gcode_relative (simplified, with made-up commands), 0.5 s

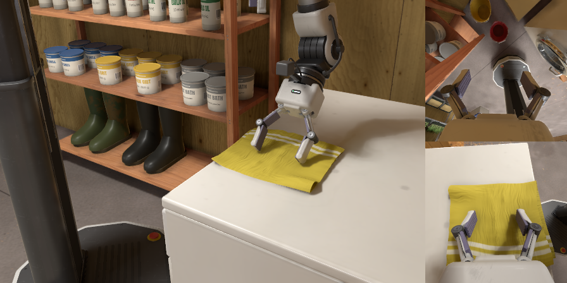R 430 -440 865, -52 -51 -69, -70 71 0, 79. L 563 248 986, 0 0 -100, 0 -100 0, 96. Camera 214 -1146 1252, 12 89 -44, 99 -16 -4

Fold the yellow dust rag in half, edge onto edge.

T1 G91 G1 X6.6 Y-6.6 Z-0.2 A-0.2 B0.0 C-16.7 S77.3
T2 G91 G1 X-0.1 Y0.3 Z0.0
